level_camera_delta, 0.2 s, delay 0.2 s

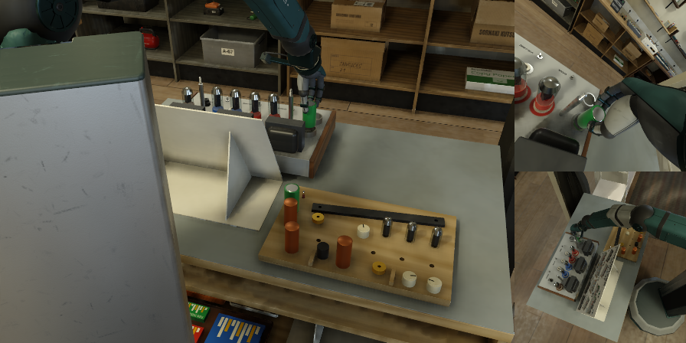R 115 618 1136, -3 100 -6, 51 7 86, 29, tips 15 26 124, 24 70 125, 7 70 125. Base. Camera 767, -2 59 81, 100 3 0

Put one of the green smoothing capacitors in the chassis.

R500517500500500500485t501510497i499494499m500495499 B500500500
